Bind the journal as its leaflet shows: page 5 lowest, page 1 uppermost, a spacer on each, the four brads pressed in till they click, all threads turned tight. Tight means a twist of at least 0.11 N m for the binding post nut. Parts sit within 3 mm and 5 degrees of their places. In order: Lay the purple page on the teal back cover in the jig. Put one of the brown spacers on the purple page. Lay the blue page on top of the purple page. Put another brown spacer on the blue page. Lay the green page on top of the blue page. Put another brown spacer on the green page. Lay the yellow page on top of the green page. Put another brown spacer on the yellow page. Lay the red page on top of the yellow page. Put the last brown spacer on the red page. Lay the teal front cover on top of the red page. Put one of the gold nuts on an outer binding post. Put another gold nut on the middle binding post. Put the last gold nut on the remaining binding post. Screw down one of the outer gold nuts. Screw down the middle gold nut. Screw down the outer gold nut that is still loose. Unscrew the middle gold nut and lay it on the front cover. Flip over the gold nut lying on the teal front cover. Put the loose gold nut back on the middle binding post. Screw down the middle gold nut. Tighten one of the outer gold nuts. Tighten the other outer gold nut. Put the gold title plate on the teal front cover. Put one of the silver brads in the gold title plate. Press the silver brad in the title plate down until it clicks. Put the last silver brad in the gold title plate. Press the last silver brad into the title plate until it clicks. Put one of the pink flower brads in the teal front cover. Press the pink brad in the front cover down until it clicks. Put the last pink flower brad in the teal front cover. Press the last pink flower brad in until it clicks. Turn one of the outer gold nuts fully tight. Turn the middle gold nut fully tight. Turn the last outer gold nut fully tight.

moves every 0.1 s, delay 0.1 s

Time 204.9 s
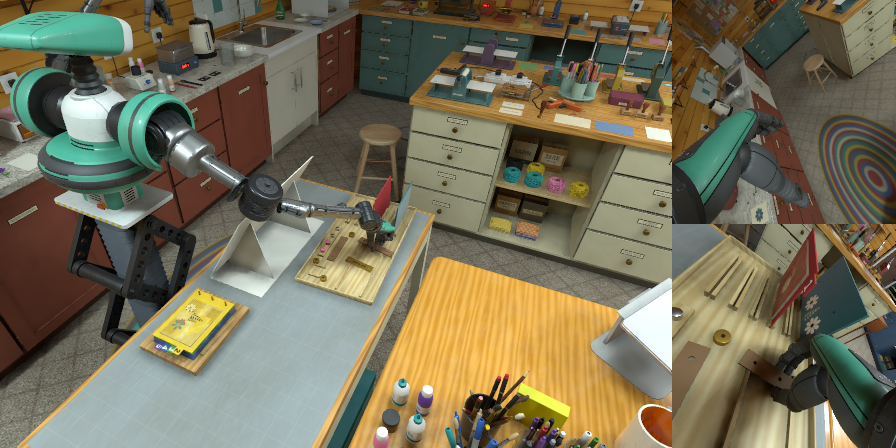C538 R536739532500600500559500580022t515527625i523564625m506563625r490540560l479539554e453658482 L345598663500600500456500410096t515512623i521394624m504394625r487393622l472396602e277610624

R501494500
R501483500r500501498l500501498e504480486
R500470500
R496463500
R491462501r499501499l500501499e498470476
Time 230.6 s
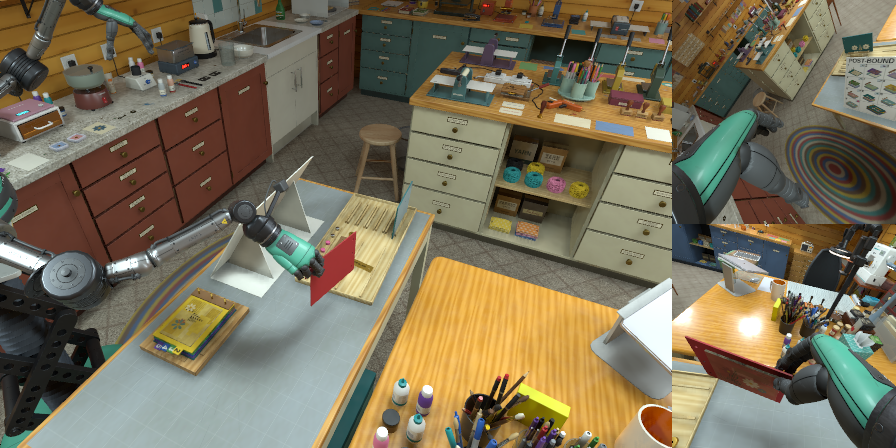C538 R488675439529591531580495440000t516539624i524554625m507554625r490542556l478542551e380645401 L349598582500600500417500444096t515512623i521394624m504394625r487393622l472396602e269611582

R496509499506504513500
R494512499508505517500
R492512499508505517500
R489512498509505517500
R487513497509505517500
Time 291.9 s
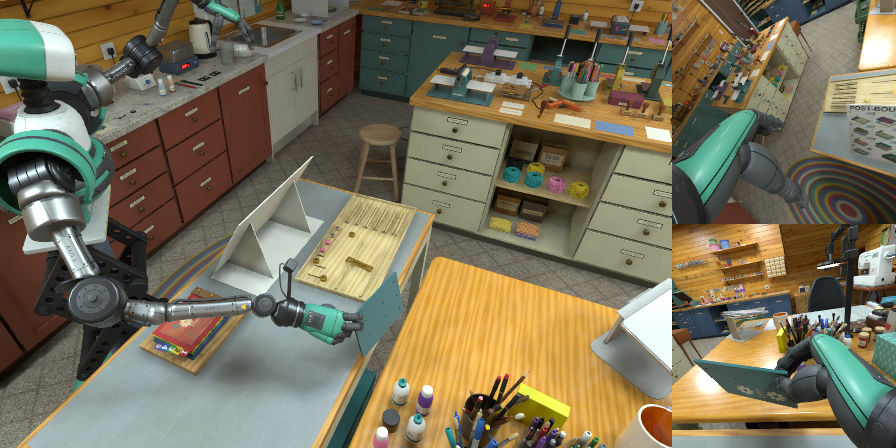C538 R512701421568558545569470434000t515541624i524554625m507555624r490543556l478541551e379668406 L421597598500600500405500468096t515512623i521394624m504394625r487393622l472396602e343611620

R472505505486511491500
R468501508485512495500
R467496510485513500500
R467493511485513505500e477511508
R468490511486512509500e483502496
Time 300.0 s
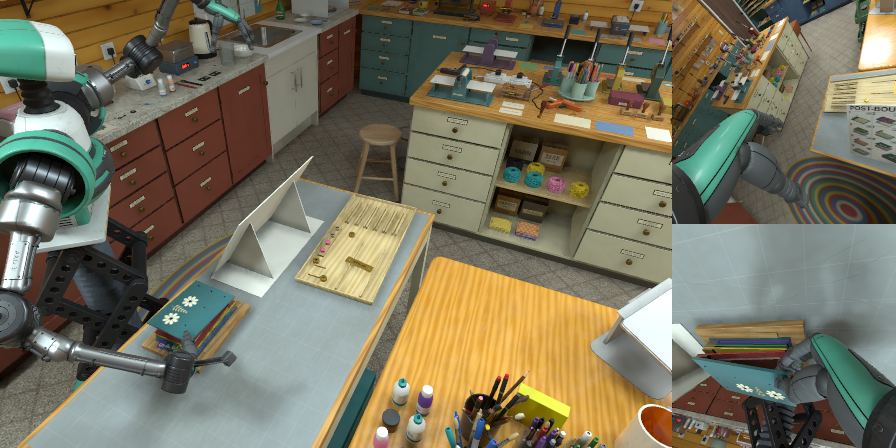C538 R410721422468507595494599490000t515541624i523554625m507554624r490543556l478541551e346661390 L421597597500600500405500468096t515512623i521394624m504394625r487393622l472396602e343611620

hold
hold
R499501500
R498501499
R499501499
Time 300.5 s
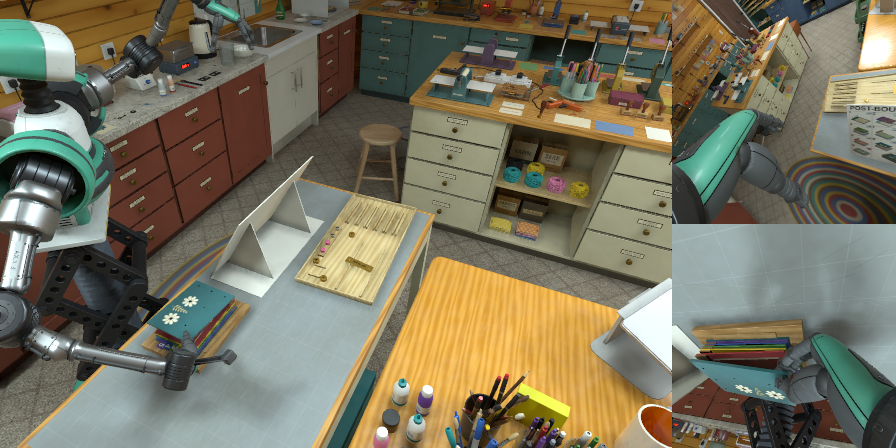C538 R409721422468509594493599488000t514541624i523554625m507555625r490543556l478541551e346660389 L421597598500600500405500468096t515512623i521394624m504394625r487393622l472396602e343611620

R500500500
R501500501t508545470m497476484
R501500502499500500500
hold
R500500503
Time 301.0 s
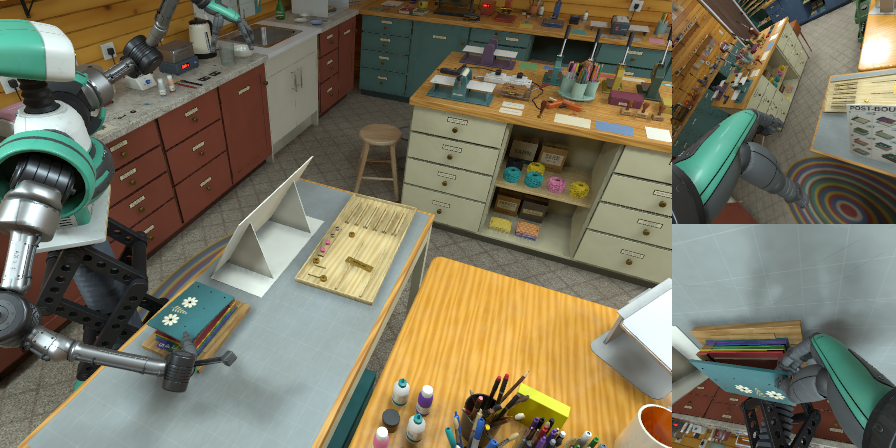C538 R409721421468509594493599488000t515541624i523554625m507555625r490543556l478541551e346660389 L421597597500600500405500468096t515512623i521394624m504394625r487393622l472396602e343611620

R499500504
hold
R499501503
R498501503
R498501502
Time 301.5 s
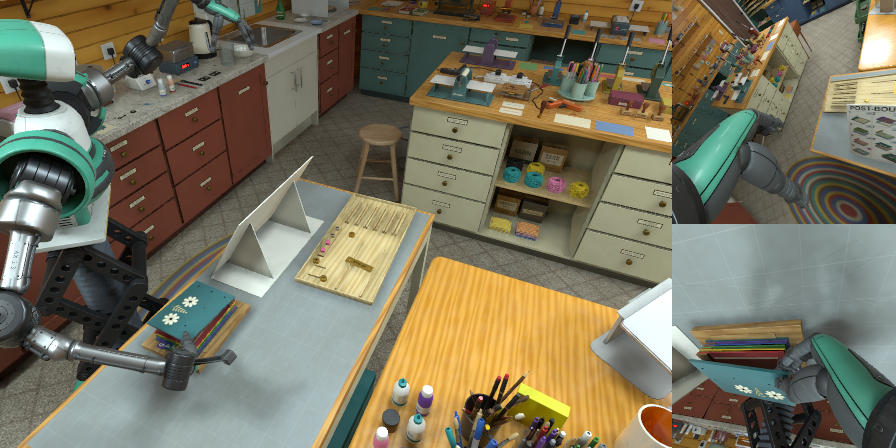C538 R409721422468510594493599488000t515541624i523554625m506555625r490543556l478541551e346660389 L421597597500600500405500468096t515512623i521394624m504394625r487393622l472396602e343611620

hold
R499500501
R499500500
hold
R501500500
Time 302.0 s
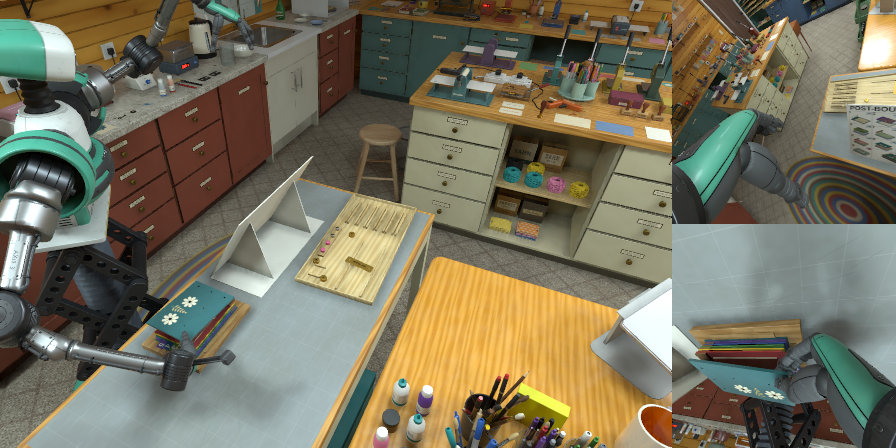C538 R409721421468510594493599488000t515541624i523554625m507555625r490543556l478541551e345660389 L421597598500600500405500468096t515512623i521394624m504394625r487393622l472396602e343611620

R501500502
R501500503
hold
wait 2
R499501502
R498501502
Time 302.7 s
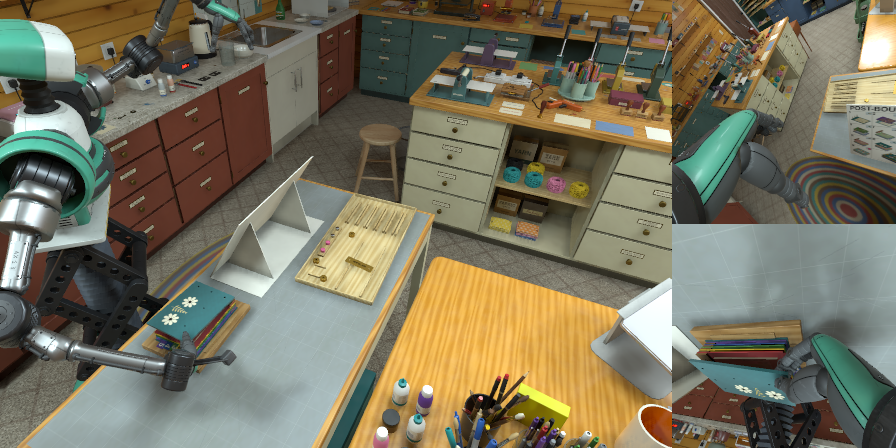C538 R409721421468510594493599488000t515541624i523554625m507555625r490543556l478541551e345660389 L421597597500600500405500468096t515512623i521394624m504394625r487393622l472396602e343611620

R498500501
R500500500
R501500501
R502500503
R501500504
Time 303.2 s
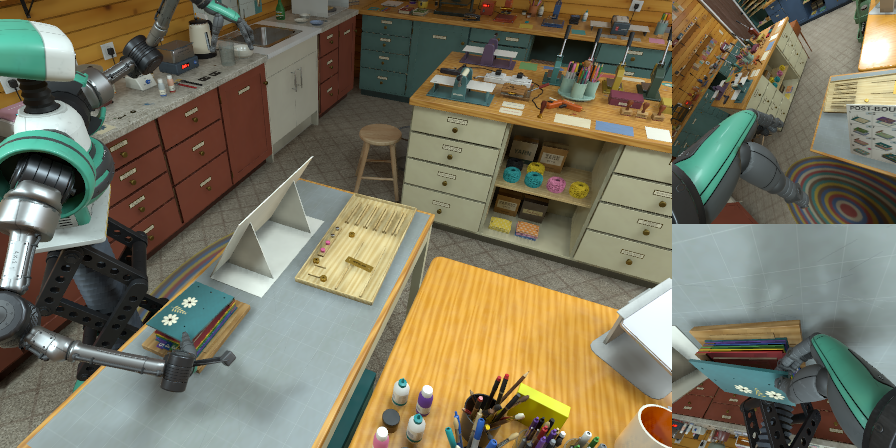C538 R409721421468510594493599488000t515541624i523554625m507555625r490543556l478541551e345660389 L421597598500600500405500468096t515512623i521394624m504394625r487393622l472396602e343611620

R500500504
R499501504
R498501504
hold
R497501503
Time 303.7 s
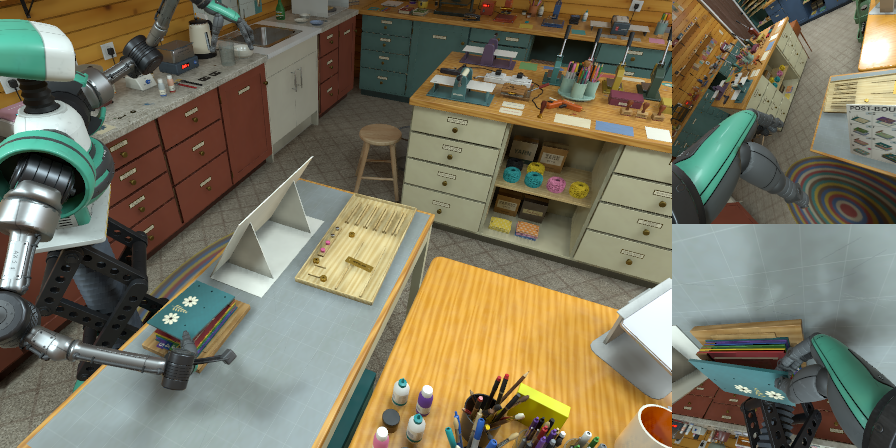C538 R409721422468510594493599487000t515541624i523554625m506555625r490543556l478541551e345660389 L421597597500600500405500468096t515512623i521394624m504394625r487393622l472396602e343611620

hold
R497500501
R498500500
R499500500
R501500499
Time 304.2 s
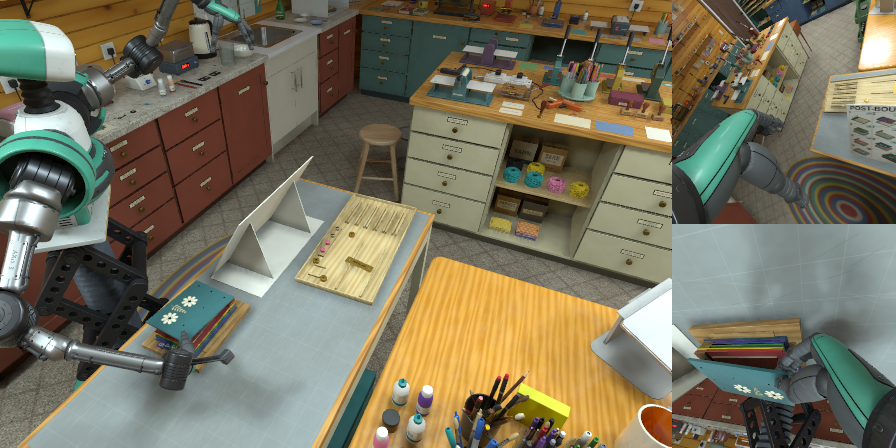C538 R408721422468510594493599487000t515541624i523554625m506555625r490543556l478541551e344660389 L421597598500600500405500468096t515512623i521394624m504394625r487393622l472396602e343611620

hold
R501501501
R501501504i494474485m498475483
hold
hold
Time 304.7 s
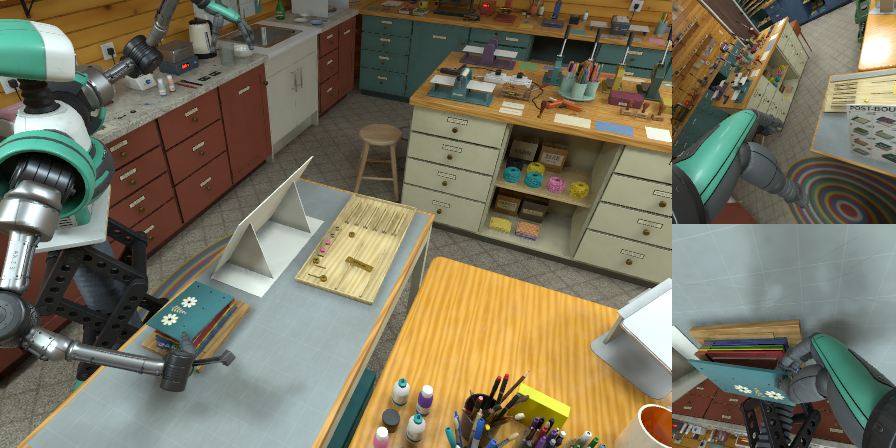C538 R409721422468510594493599488000t515541624i524554625m506555625r490543556l478541551e345660389 L421597597500600500405500468096t515512623i521394624m504394625r487393622l472396602e343611620

R500500502
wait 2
R500499502505500498500
R499497501509500495500
R490494494509500495500
R480492486506500497500
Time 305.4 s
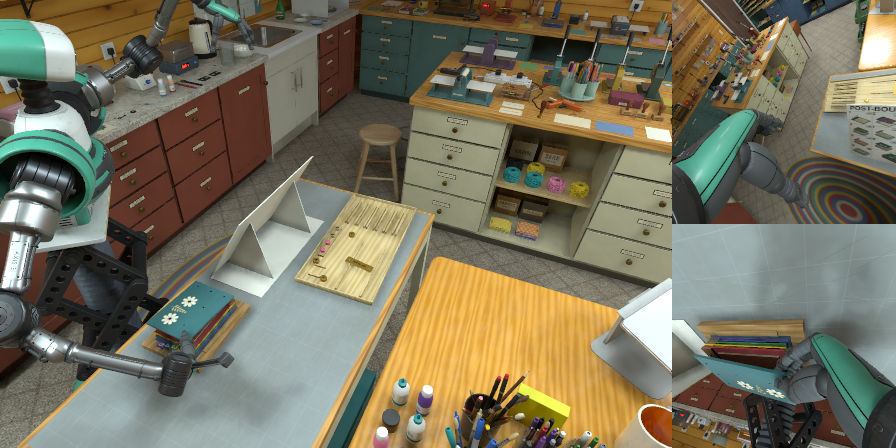C538 R409720421468504595497600495000t515541624i524554625m506554624r490543556l478541551e345662390 L421597598500600500405500468096t515512623i521394624m504394625r487393622l472396602e343611620

R472490480504500499500e486492496
R471490480
R480493487
hold
hold
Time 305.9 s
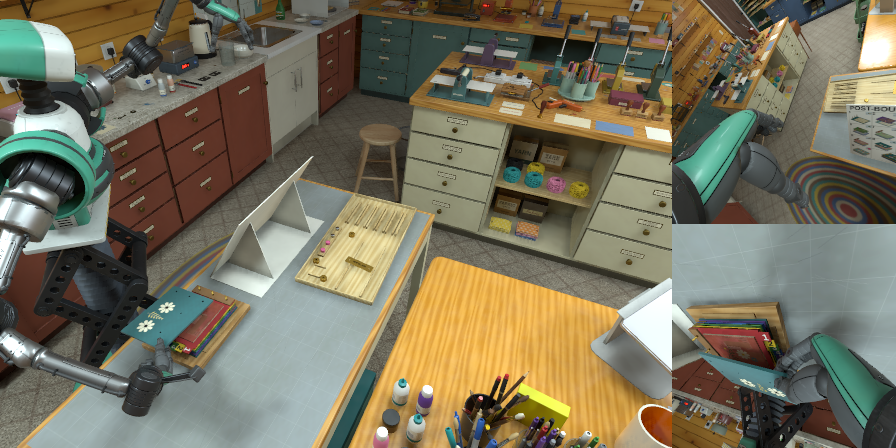C538 R398716412469500595499600499000t515541624i524554625m506554624r490543556l478541551e335659389 L420597597500600500405500468096t515512623i521394624m504394625r487393622l472396602e343611620

hold
R500500502
R501501503
R509504510501499501500
R518508517502499502500
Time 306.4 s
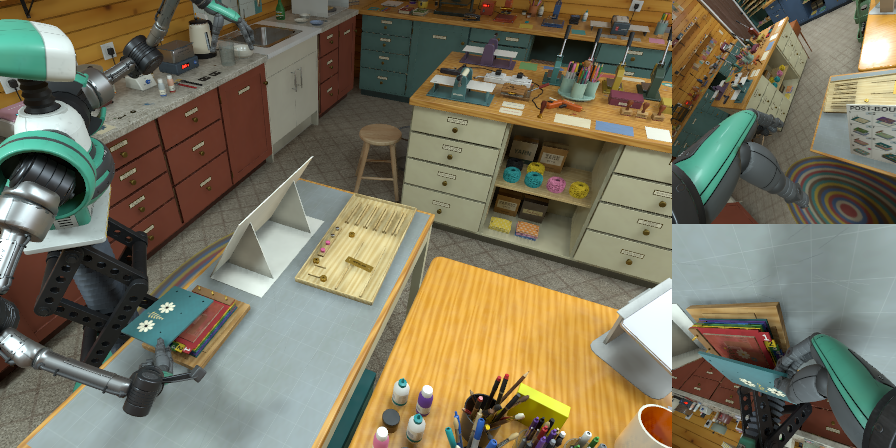C538 R398716412469500595499600500000t515541624i524554625m506554624r490543556l478541551e335659389 L421597598500600500405500468096t515512623i521394624m504394625r487393622l472396602e343611620

R524509521502499502500
R524510521502499502500
R521509519500500502500m498477484
R516507515499500502500
R508504509499500502500
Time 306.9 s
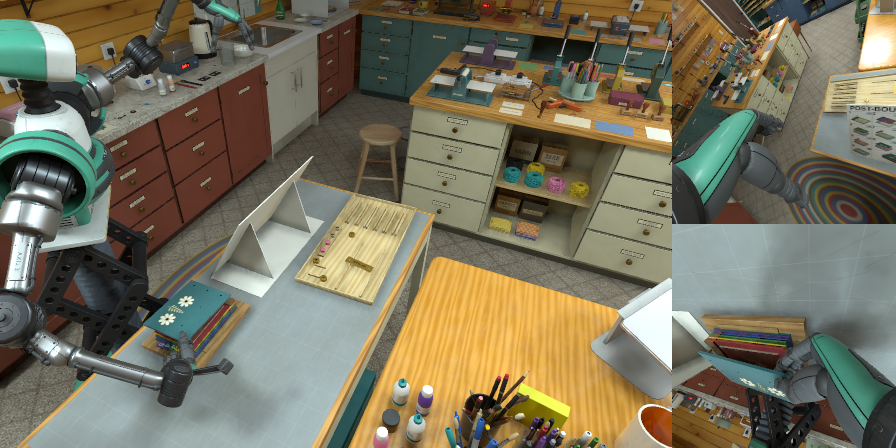C538 R409720421467496594495600502000t515540624i524553625m506553624r490543556l478541551e346663391 L421597598500600500405500468096t515512623i521394624m504394625r487393622l472396602e343611620

hold
R501502505500500500500
hold
Rt507547468m498479485
hold
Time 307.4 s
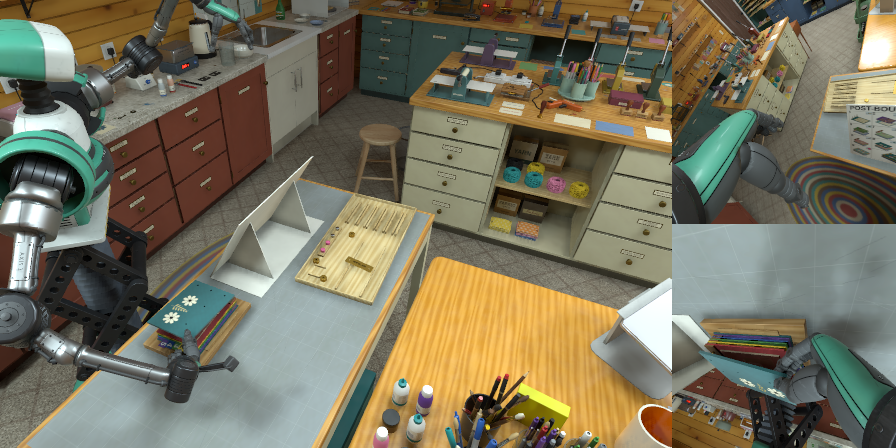C538 R410720422467497594494600501000t515540624i524553624m506553624r490543556l478541551e349663391 L420597598500600500405500468096t515512623i521394624m504394625r487393622l472396602e343611620

hold
hold
hold
hold
hold
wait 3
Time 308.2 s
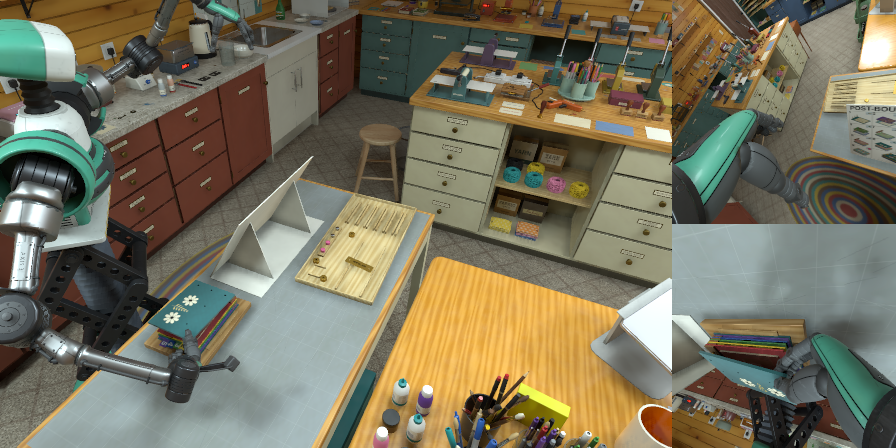C538 R410721423467497594494600501000t515540624i524553624m506553624r490543556l478541551e349663391 L421597598500600500405500468096t515512623i521394624m504394625r487393622l472396602e343611620

hold
R500501504500500500500
R501502505499499499500
R501501505
R501501505498500501500
R501502505
R501502505498500501500
